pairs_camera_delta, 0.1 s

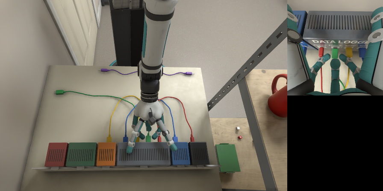R 18 153 694, -1 94 35, -64 -27 72, 94, tips 0 -125 123, 112 -36 129, 12 16 145, 13 -17 93, -20 -8 145. Base. Camera 756, 6 -43 -90

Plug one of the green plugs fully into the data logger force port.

position x=+0 y=+0 z=+0 grip=+1 thumb thumb_x=+0 thumb_y=+0 thumb_z=-1 index index_x=+0 index_y=+0 index_z=+0 middle middle_x=+0 middle_y=+0 middle_z=+2 ring ring_x=+0 ring_y=+0 ring_z=+0 little little_x=+2 little_y=+1 little_z=+1 | base forward=+0 left=+0 turn_left=+0.0
